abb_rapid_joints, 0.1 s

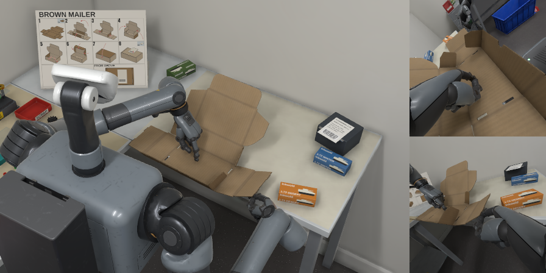R joints -18 15 9 121 66 -70 14, 438 -212 832, -6 80 -59, 100 1 -8, 0, tips 35 77 94, 29 109 121, 6 40 64, -13 37 59. L joints 45 27 -38 78 67 -84 -53, 599 97 828, 2 23 -97, 4 97 23, 0, tips 36 -78 95, 30 -110 121, 6 -40 65, -13 -38 60. Torso joints 649. Base. Camera -506 -553 2035, 66 34 -67, 48 -88 2
T_ROB_R: MoveAbsJ [-17.7,15.3,8.9,121.5,65.7,-70.2,14.4], vmax, fine, tool0;
T_ROB_R: g_MoveTo 0.0;
T_ROB_R: Set_thumb [35.2,77.3,94.2];
T_ROB_R: Set_index [29.4,108.9,120.7];
T_ROB_R: Set_middle [5.6,40.4,64.4];
T_ROB_R: Set_ring [-13.0,37.4,59.2];
T_ROB_L: MoveAbsJ [44.8,27.2,-37.7,78.0,67.1,-84.0,-53.1], vmax, fine, tool0;
T_ROB_L: g_MoveTo 0.0;
T_ROB_L: Set_thumb [35.7,-77.6,94.6];
T_ROB_L: Set_index [29.5,-110.0,121.0];
T_ROB_L: Set_middle [5.6,-39.8,64.9];
T_ROB_L: Set_ring [-13.0,-37.9,59.7];
Set_torso [648.6];
Set_base [0.0,0.0,0.0];

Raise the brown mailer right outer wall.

T_ROB_R: MoveAbsJ [-11.8,18.8,8.8,123.2,66.8,-76.6,18.0], vmax, fine, tool0;
T_ROB_R: Set_thumb [35.5,76.9,94.0];
T_ROB_R: Set_index [29.4,109.5,121.1];
T_ROB_R: Set_middle [5.6,40.4,64.3];
T_ROB_R: Set_ring [-12.9,37.4,59.1];
T_ROB_L: MoveAbsJ [45.2,26.5,-39.8,76.6,64.9,-83.7,-52.4], vmax, fine, tool0;
T_ROB_L: Set_thumb [35.7,-77.5,94.5];
T_ROB_L: Set_index [29.5,-108.9,121.3];
T_ROB_L: Set_middle [5.6,-39.8,64.8];
T_ROB_L: Set_ring [-12.8,-37.9,59.7];
Set_torso [647.5];
